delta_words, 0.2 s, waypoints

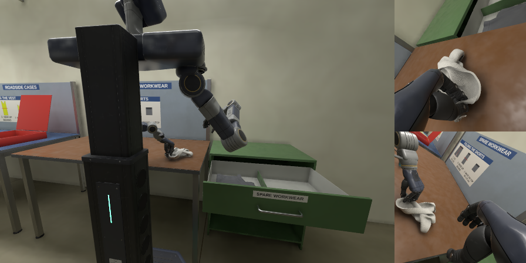R 82 167 1010, -25 94 24, -68 -34 65, 57, tips 15 11 125, 21 83 125, 4 83 126, -13 84 122, -27 85 110. L -199 362 1015, -1 100 0, -81 -1 -59, 0, tips 15 -37 126, 21 -53 126, 4 -52 125, -13 -47 121, -28 -49 109. Base. Camera 1199, 0 18 98, 100 -1 0

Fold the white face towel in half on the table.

R right 0 close 1t500500500i500500500m500500500r500500500l500500500 L right 2 up 24 away 2 tipaway 0 close 1t505457477i497524489m500509495r500500500l500500500 B500500500
